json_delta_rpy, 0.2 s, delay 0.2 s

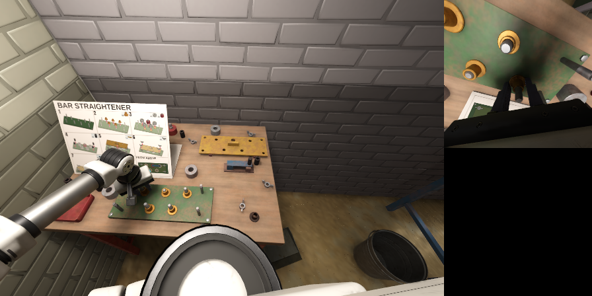R 579 252 34, 12 5 -99, -42 91 0, 31. Base. Camera 247 -10 629, 64 -9 -76, -13 -99 0

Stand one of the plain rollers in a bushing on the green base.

{"arm": {"position": {"x": 0.1, "y": 0.0, "z": 28.3}, "rotation": {"roll": 0.0, "pitch": 0.0, "yaw": 0.5}}}
